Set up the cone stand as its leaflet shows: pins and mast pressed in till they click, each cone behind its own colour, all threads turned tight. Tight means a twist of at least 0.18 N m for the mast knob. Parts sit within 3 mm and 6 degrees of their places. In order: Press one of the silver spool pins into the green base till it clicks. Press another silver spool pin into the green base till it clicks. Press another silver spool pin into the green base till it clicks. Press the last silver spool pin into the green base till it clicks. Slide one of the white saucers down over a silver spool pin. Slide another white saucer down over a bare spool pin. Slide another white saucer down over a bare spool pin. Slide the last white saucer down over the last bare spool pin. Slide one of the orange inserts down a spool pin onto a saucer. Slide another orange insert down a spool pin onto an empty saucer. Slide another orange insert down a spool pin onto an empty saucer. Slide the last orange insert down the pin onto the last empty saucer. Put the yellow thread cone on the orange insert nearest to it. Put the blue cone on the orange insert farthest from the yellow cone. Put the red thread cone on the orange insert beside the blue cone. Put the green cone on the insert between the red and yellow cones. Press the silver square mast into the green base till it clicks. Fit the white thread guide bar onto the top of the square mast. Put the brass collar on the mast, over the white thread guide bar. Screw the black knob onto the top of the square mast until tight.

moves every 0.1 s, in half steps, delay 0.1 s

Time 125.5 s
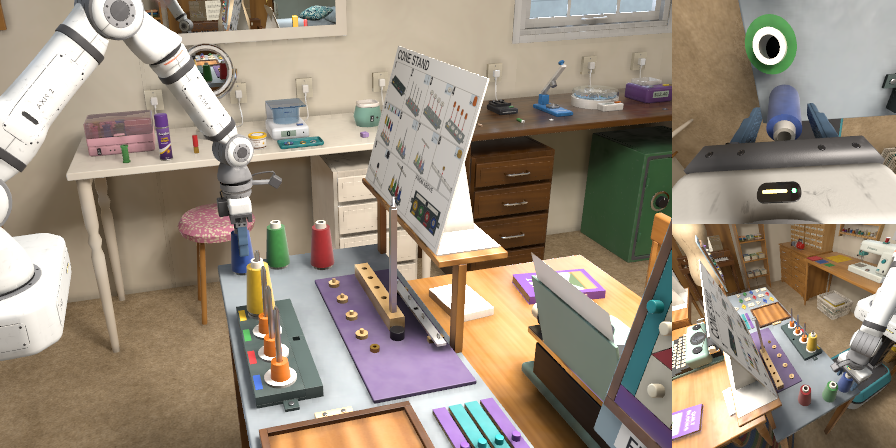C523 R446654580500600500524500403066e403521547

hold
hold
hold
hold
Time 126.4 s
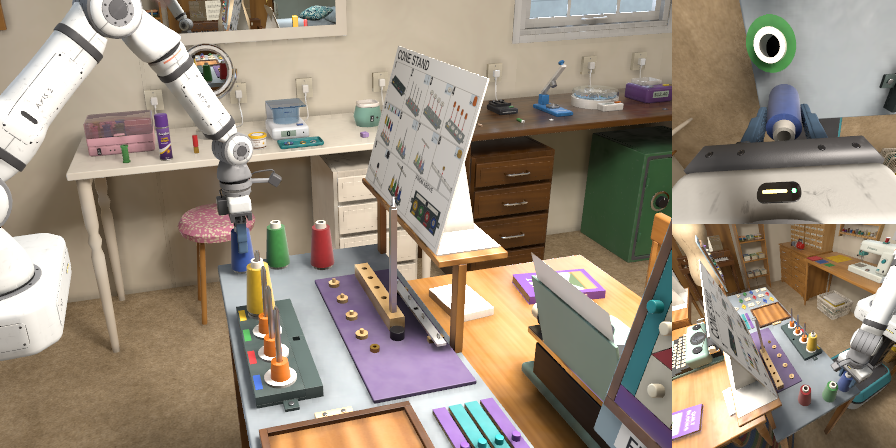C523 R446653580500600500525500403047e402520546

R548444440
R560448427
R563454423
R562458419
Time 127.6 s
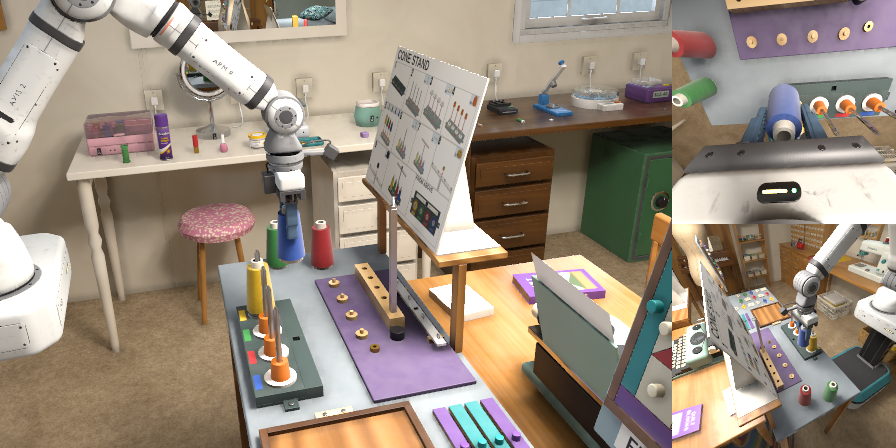C523 R478623530500600500525500403047e405510514

R508458398
R502458397
R495458397
R490460398
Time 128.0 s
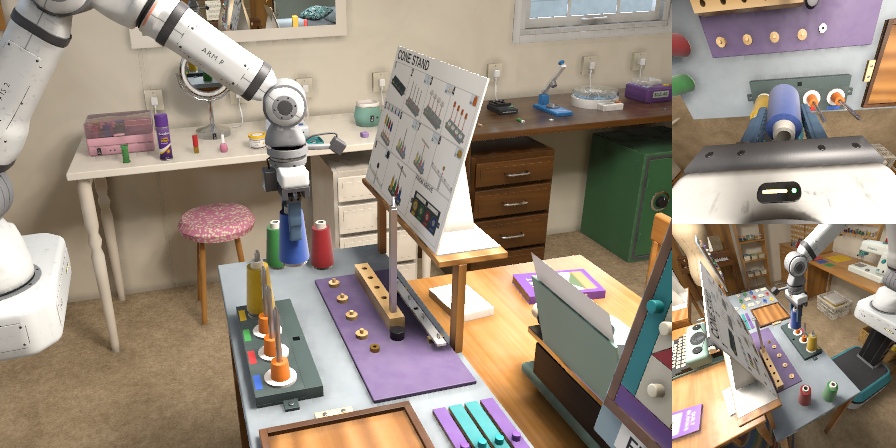C523 R480614508500600500525500403047e402507504

R485464397
R485472397
R486484401
R487498415
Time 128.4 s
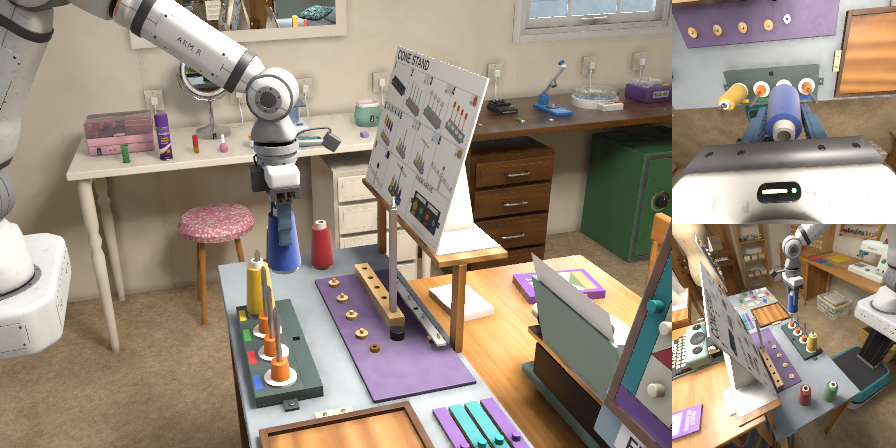C523 R477607485500600500525500403047e397504495

R490516435
R492530457
R497536476
R500528490
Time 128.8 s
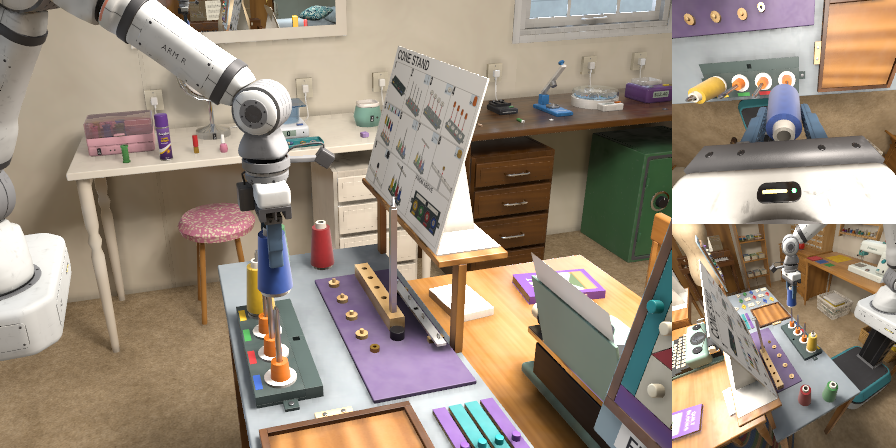C523 R474610470500600500525500403047e397505490

R500514498
hold
hold
hold
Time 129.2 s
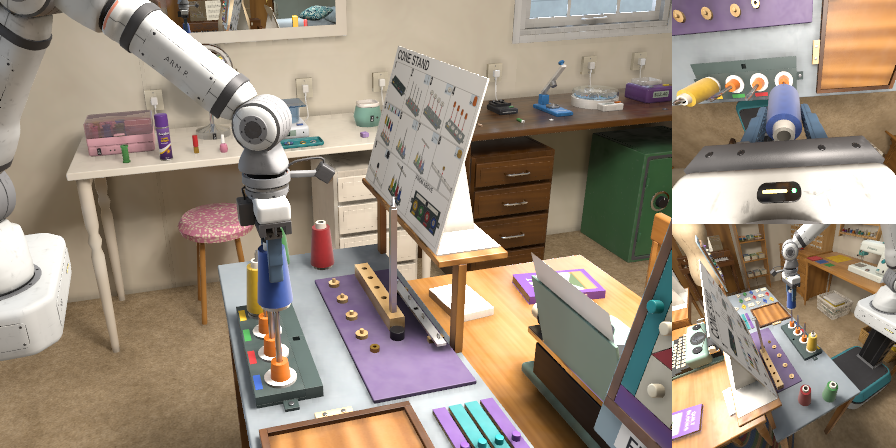C523 R474614469500600500525500403047e399506489

R500528502
R500560502
R500584500
R500592500
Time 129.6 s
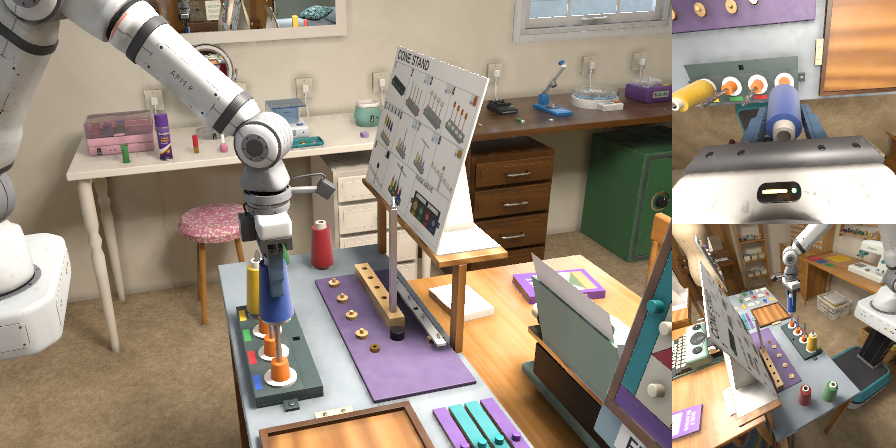C523 R474622469500600500525500403047e402508488

R498584500
R498570500
R500558500
R500550500
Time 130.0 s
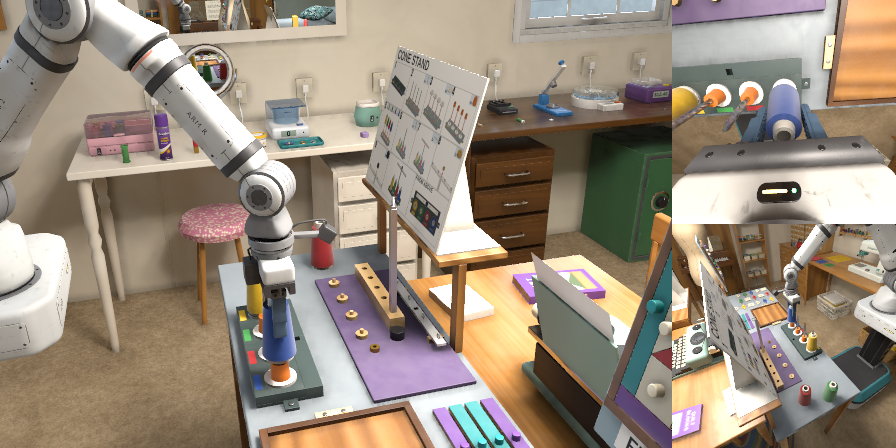C523 R474640469500600500525500403047e411515486

R500538500
R498528500
R498514500
hold
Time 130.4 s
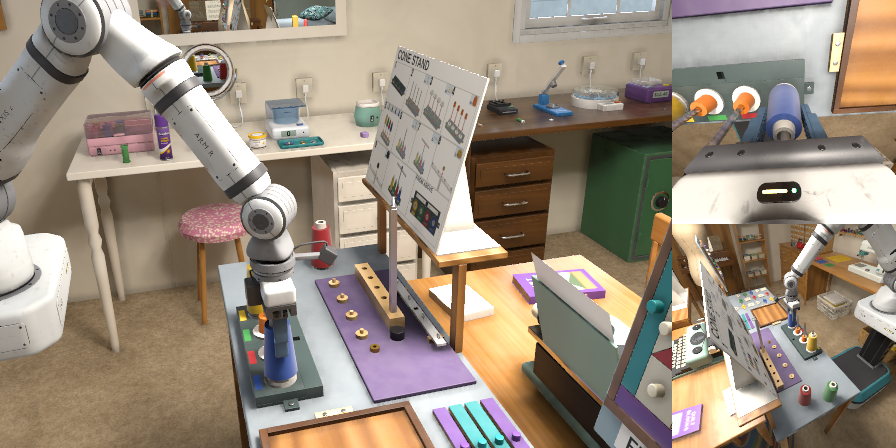C523 R474648469500600500525500403047e415519485

hold
R500500498500502500519
hold
R500500500500500500500
hold
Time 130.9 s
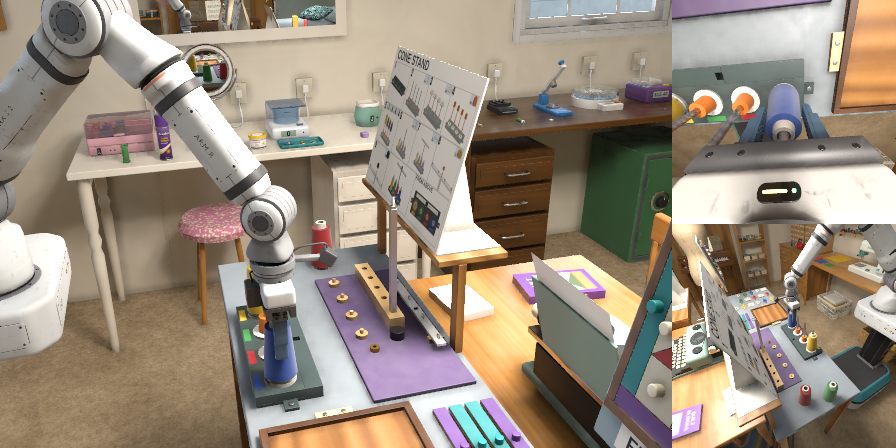C523 R474648469500600500524500403055e416520485

hold
hold
R500492500
R500462500
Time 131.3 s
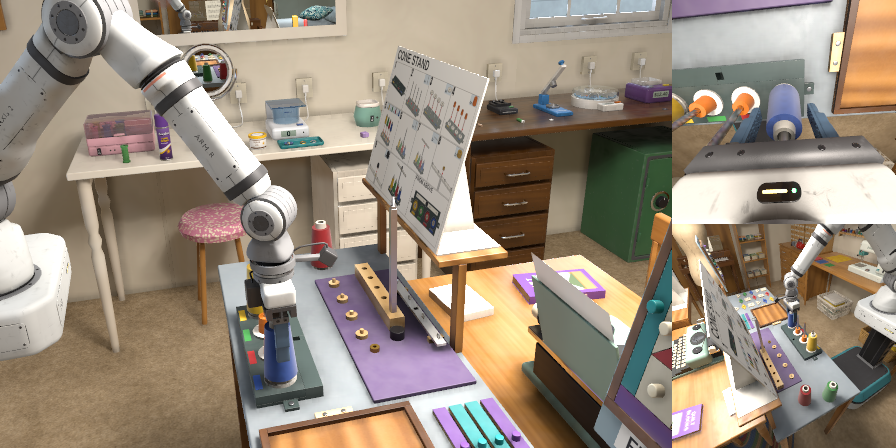C523 R474648469500600500524500403066e416520485

R500428500
R498408500
R498406502
R501428514
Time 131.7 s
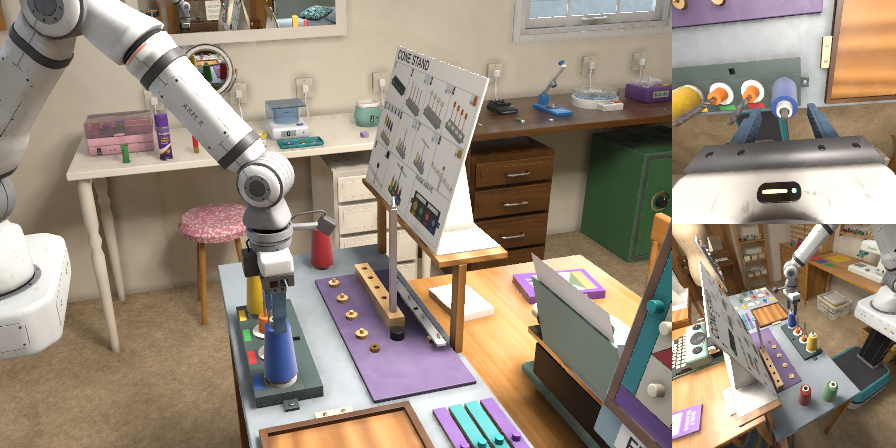C523 R474632469500600500524500403066e409513486

R505456532
R509478559
R512488583
R512496600
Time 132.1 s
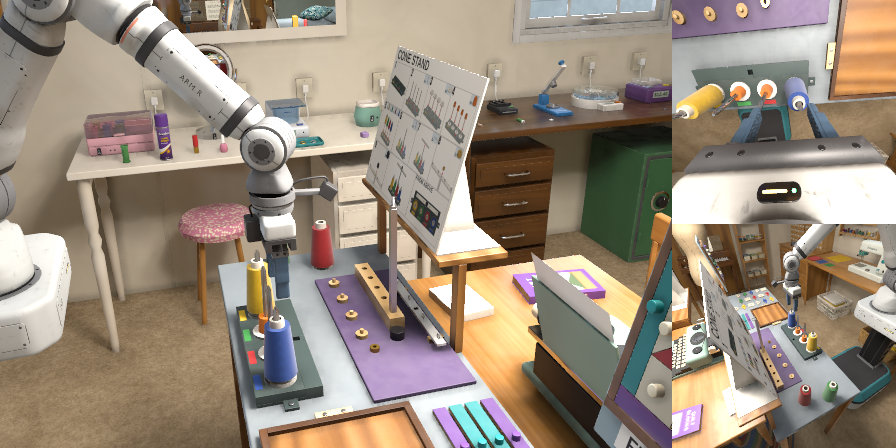C523 R476623479500600500524500403066e403509491

R513504604
R515508603
R515510603
R513510604
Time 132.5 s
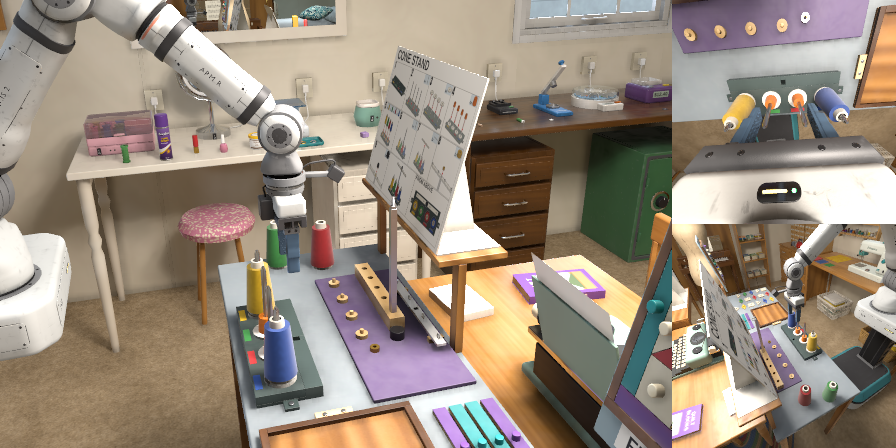C523 R479624501500600499524500403066e405509501

R513510604
R513510604
R515510605
R513510606
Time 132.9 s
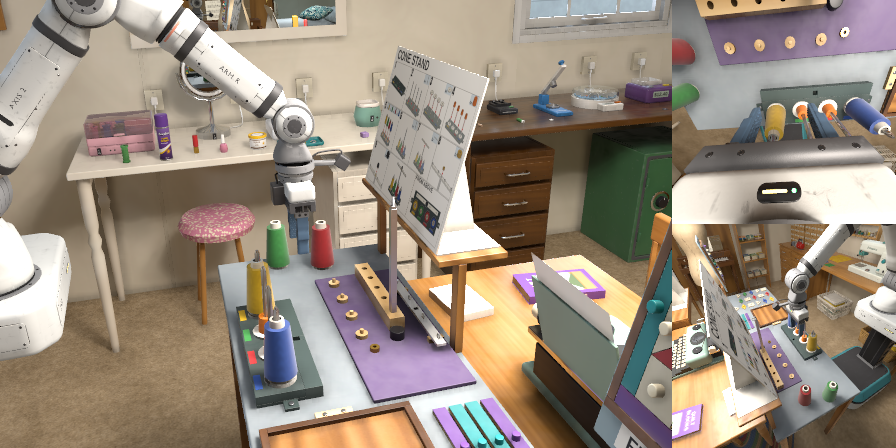C523 R482626524500600500524500403066e408512511

R513510604
R513510604
R515510603
R515510603
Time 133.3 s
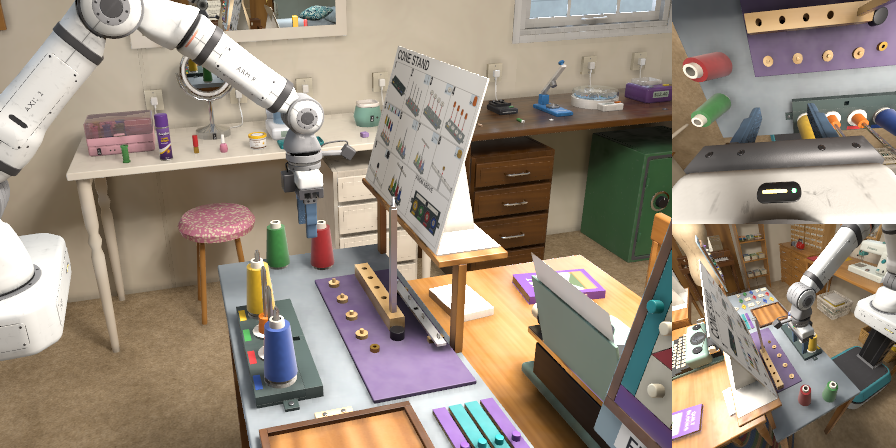C523 R485629546500600500524500403066e412518522

R513510604
R513512604
R512516602
R512524592
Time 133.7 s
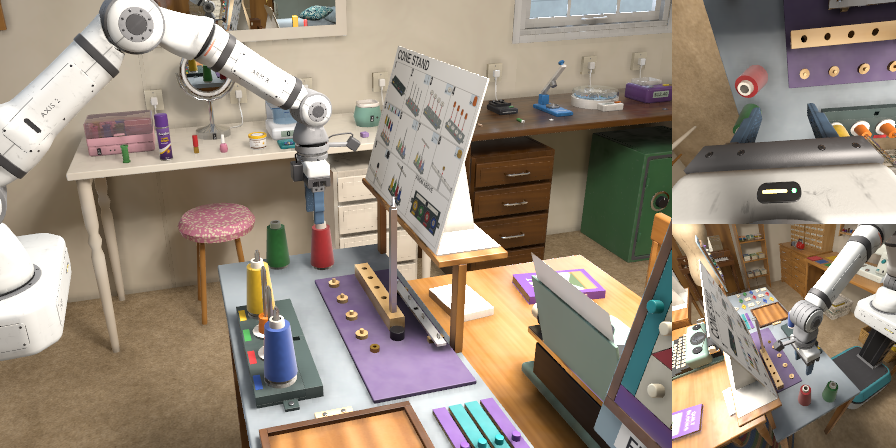C523 R489631569500600500524500403066e416526534

R511528575
R507530548
R503530524
R500518508
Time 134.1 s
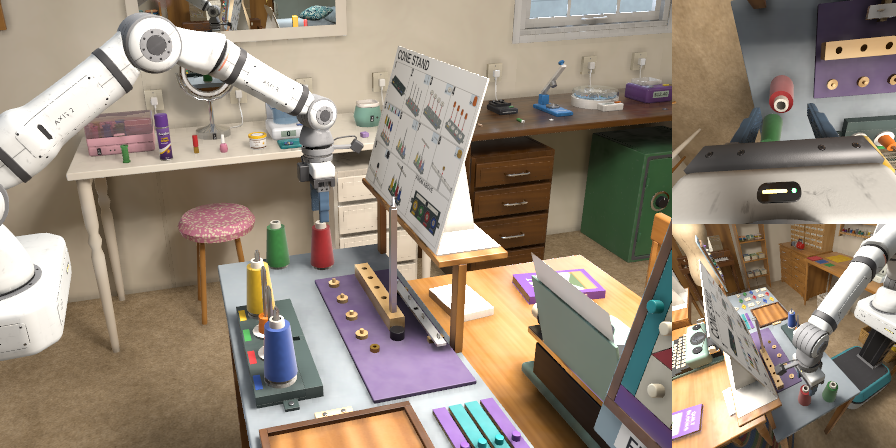C523 R491637583500600500524500403066e419535543

hold
R500498500
hold
R500502500
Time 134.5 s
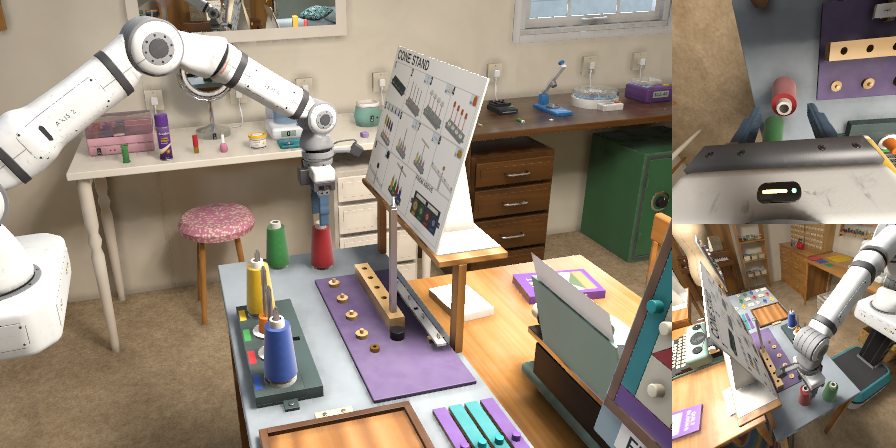C523 R491639584500600500524500403066e420537544

R500520500
R500540500
R500554500
R500556500
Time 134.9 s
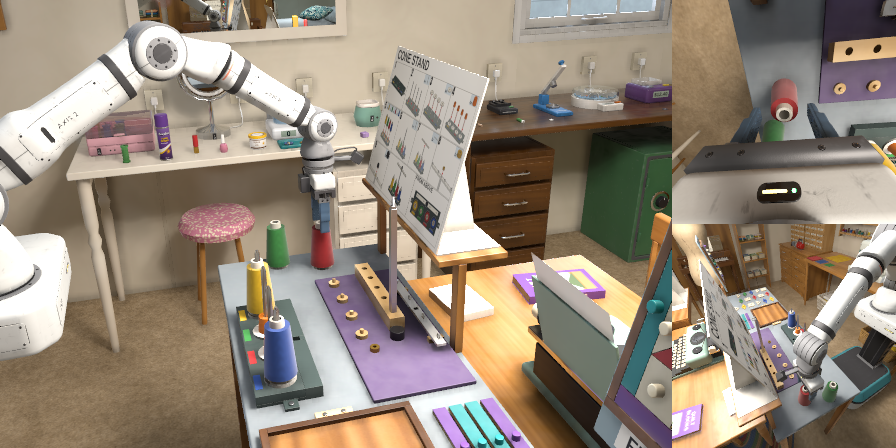C523 R491645584500600500524500403066e421539545

R500548498
R500536498
R500518498
hold
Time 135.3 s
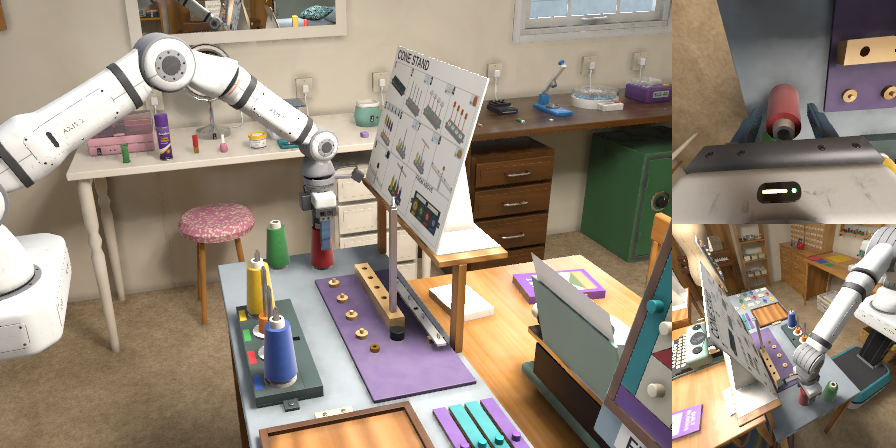C523 R491654583500600500524500403066e424544546

hold
hold
hold
R498500500500498500474
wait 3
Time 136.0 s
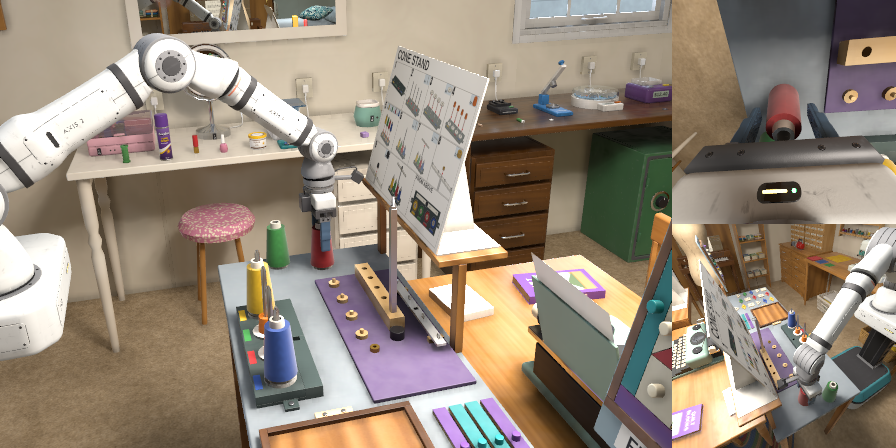C523 R491654583500600500525500403061e424545546

hold
hold
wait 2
R500496500
R500494500
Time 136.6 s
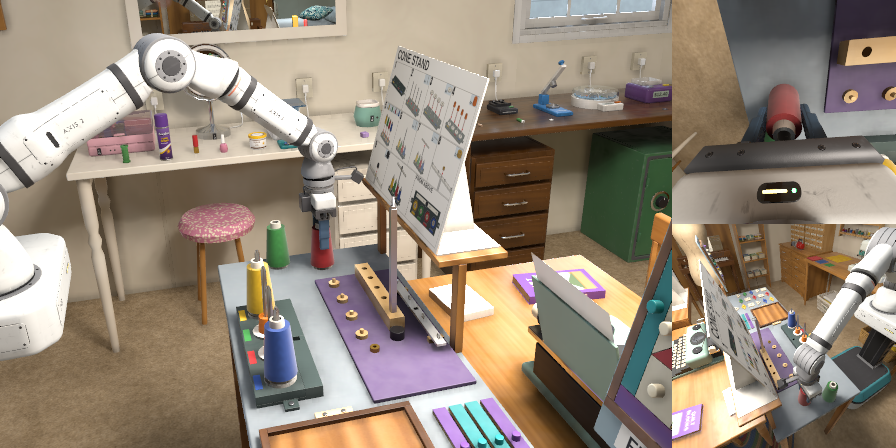C523 R491654583500600500525500403046e424545546

R500480492
R501460475
R501448451
R504444425
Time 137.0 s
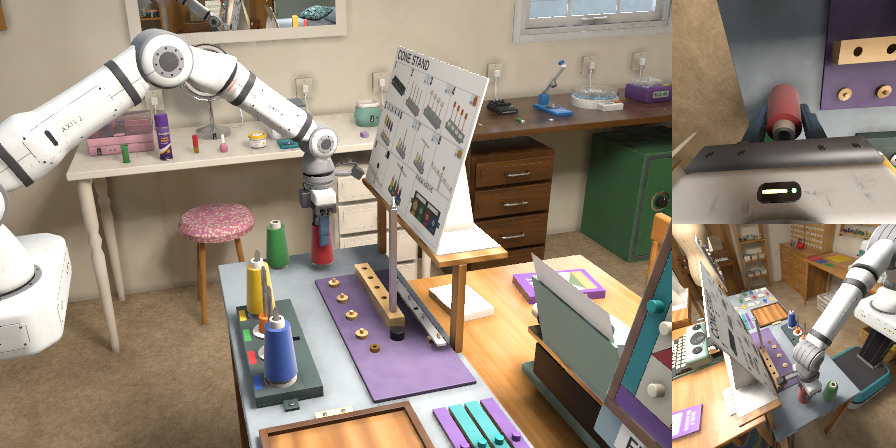C523 R491650581500600500525500403046e423541544

R504446409
R505450403
R503456401
R500458400
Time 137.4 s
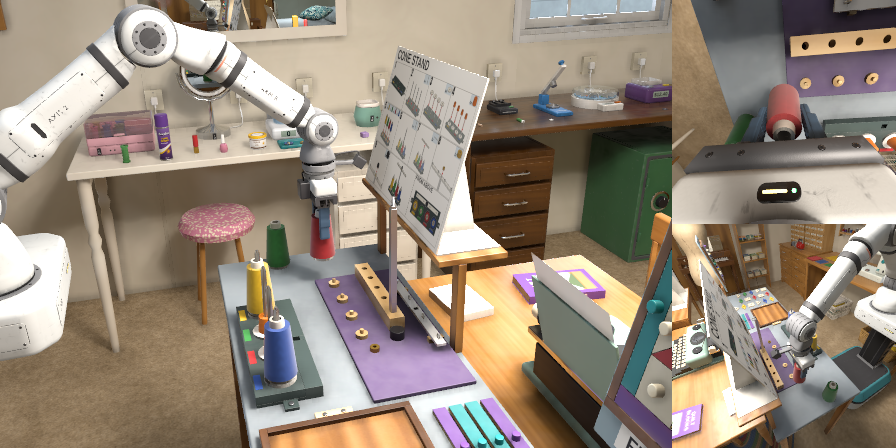C523 R492639563500600501525500403046e420530533

R498458398
R492458399
R486458401
R482458402
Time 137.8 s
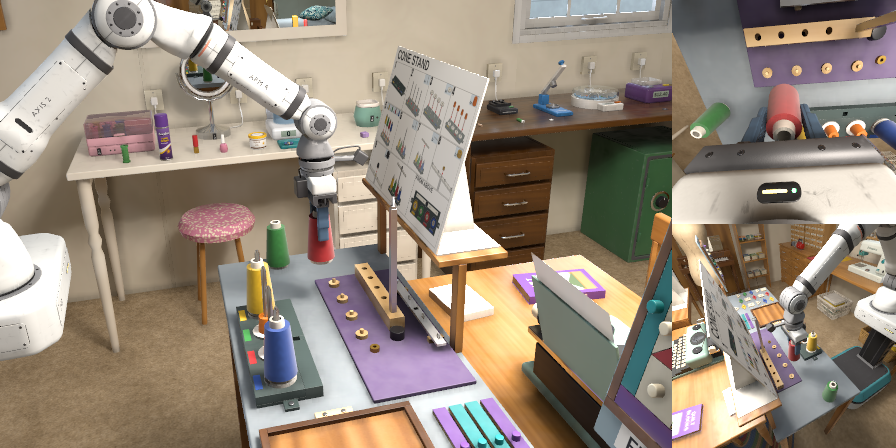C523 R491630541500600500525500403046e416521521

R476458403
R470458404
R465458405
R461458406
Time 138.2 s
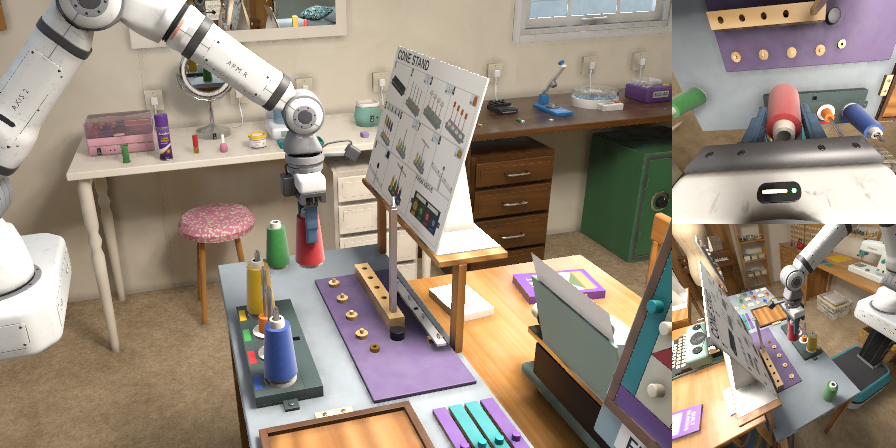C523 R485621520500600500525500403046e409512510

R457460407
R455462410
R459470415
R465484426
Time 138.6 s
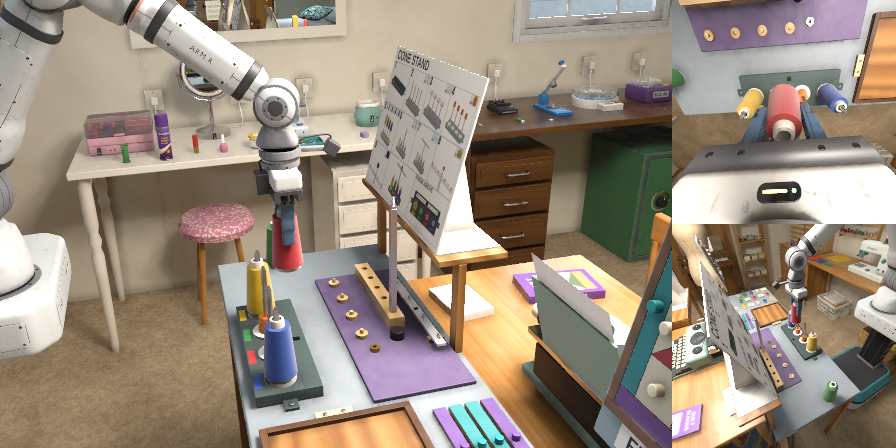C523 R476613500500600500525500403046e398505501

R474500446
R485514469
R493516485
hold
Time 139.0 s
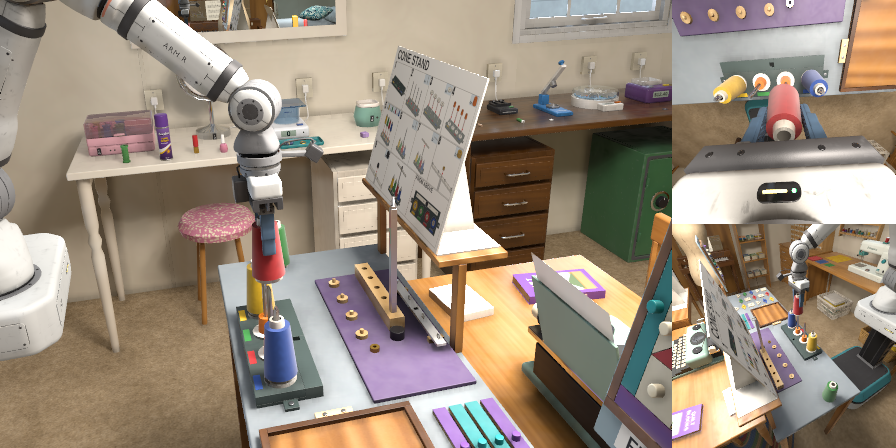C523 R470612488500600500525500403046e394502497

hold
hold
hold
R502528500
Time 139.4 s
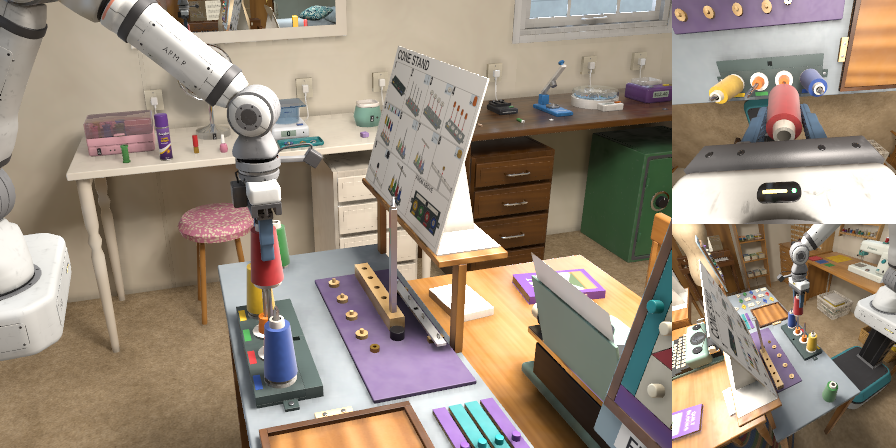C523 R470614487500600500525500403046e394503496

R500560500
R502586500
R500592500
R498584500
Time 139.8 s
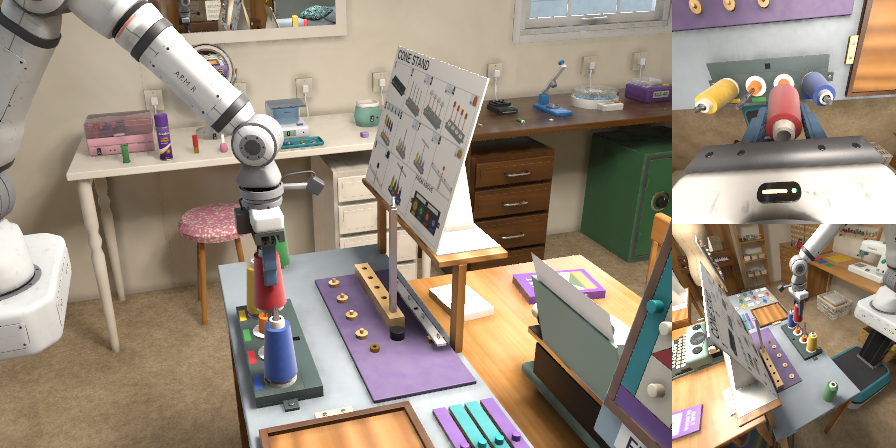C523 R470628487500600500525500403046e401506496

R500570500
R500558500
R498548500
R498538500
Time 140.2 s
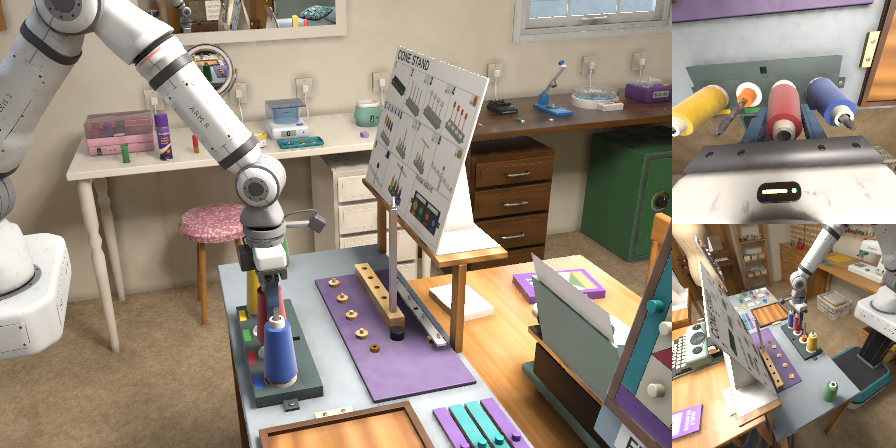C523 R470643487500600500525500403046e410513495

R500528500
R500514500
R500504500
hold
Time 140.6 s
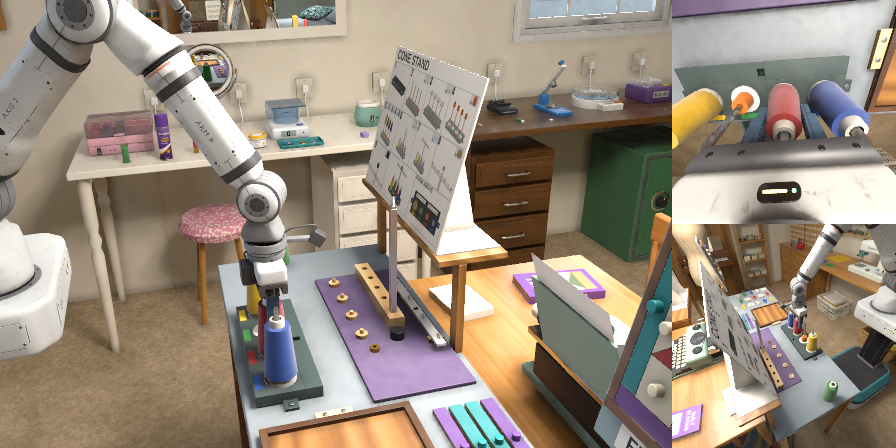C523 R470648487500600500525500403046e414516494

hold
R500500500500502500520
hold
R500500500500500500500
hold
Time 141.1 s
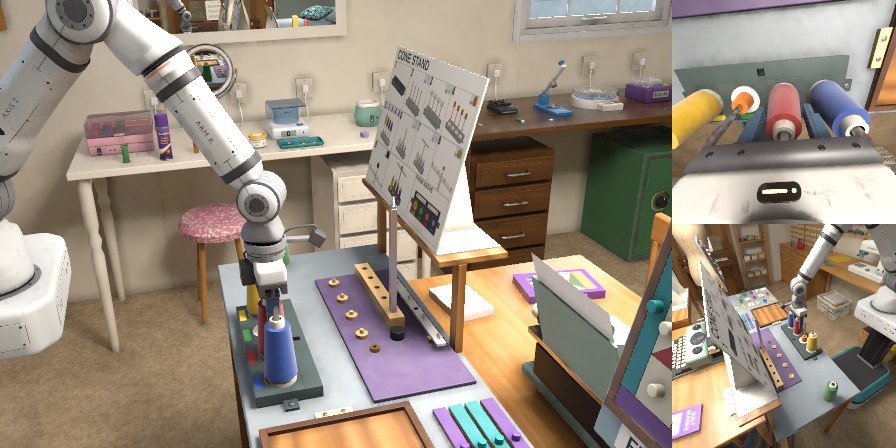C523 R470648487500600500524500403058e414516494

hold
hold
R500492500
R500462500
R500428500
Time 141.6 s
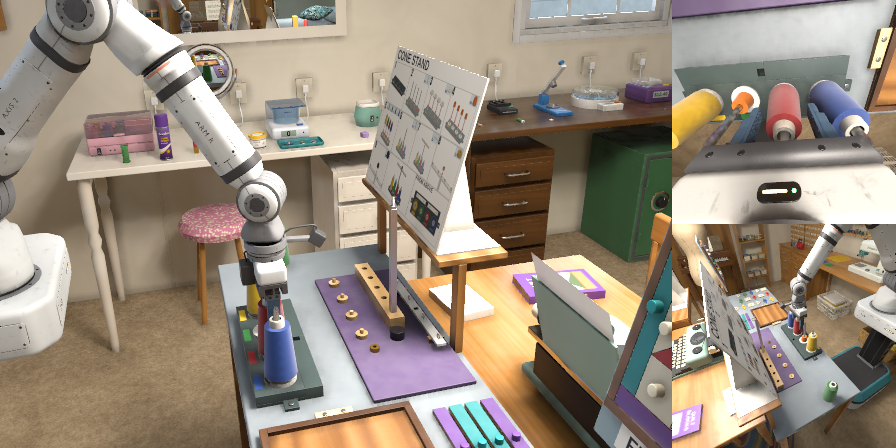C523 R470647487500600500525500403066e413516494

R498406500
R498406502
R500428516
R498456535
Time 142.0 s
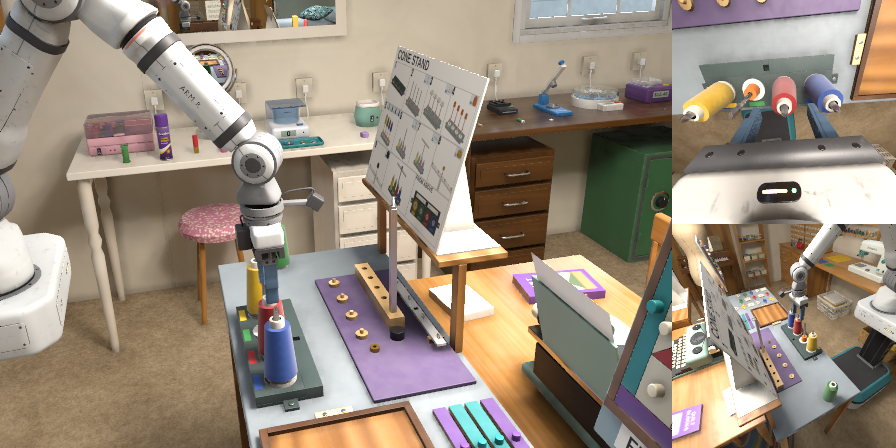C523 R470630487500600500525500403066e403508496

R496478564
R494490592
R493502608
R494508610
